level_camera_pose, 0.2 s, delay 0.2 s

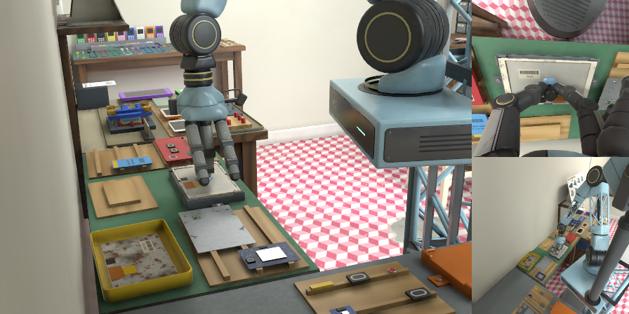R -82 395 1070, 2 100 -7, 29 -7 -95, 6, tips 0 -17 174, 30 126 155, 0 13 177, -30 125 157. Base. Camera 442, -1 33 94, 100 4 0
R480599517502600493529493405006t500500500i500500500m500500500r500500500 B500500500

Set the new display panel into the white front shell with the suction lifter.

R479600518503599490529489405000t500533481m500450462r500502498
